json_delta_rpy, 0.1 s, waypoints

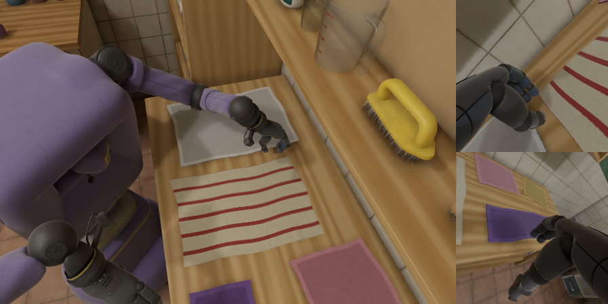R 527 -167 175, 0 0 -100, 100 0 0, 83, tips 17 -11 104, 26 92 107, 7 92 107. L 582 387 68, 3 2 -100, -78 -63 -4, 28, tips 16 -18 105, 26 -62 107, 7 -62 107. Camera 760 -191 821, -31 52 -80, 86 51 0

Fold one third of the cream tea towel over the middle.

{"right": {"position": {"x": 0.0, "y": -0.1, "z": 0.1}}, "left": {"position": {"x": 44.4, "y": 9.9, "z": 0.2}, "rotation": {"roll": -0.5, "pitch": 1.1, "yaw": 10.4}, "thumb": {"thumb_x": 0.6, "thumb_y": -0.3, "thumb_z": -0.2}, "index": {"index_x": 0.0, "index_y": -0.5, "index_z": -0.2}, "middle": {"middle_x": 0.0, "middle_y": -0.5, "middle_z": -0.2}}}
